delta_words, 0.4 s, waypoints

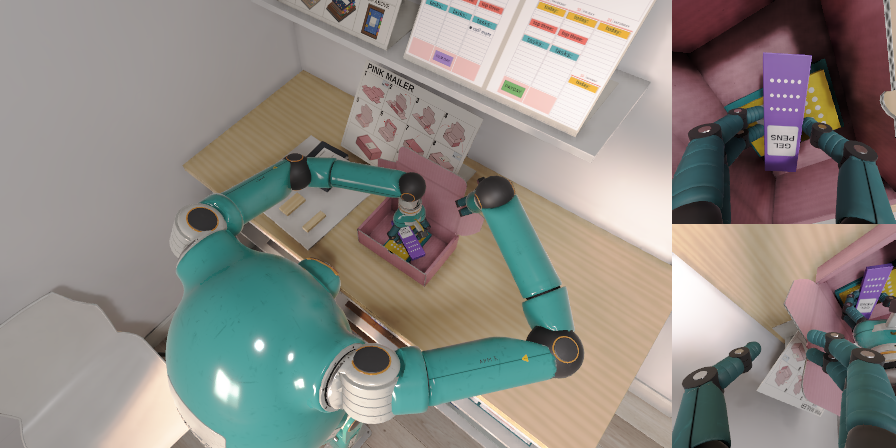R 267 937 653, 13 84 52, -95 25 -17, 50, tips 0 -34 145, 12 33 147, -12 33 147. L 100 1149 691, 0 100 0, -93 0 -36, 39, tips 0 27 146, 12 -28 147, -12 -28 147. Base. Camera 1190, -8 84 54, 100 9 0

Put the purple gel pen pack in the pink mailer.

R right 0 open 1t500500500i500500500m500500500 L right 0 open 14t500508500i500495500m500495500 B500500500
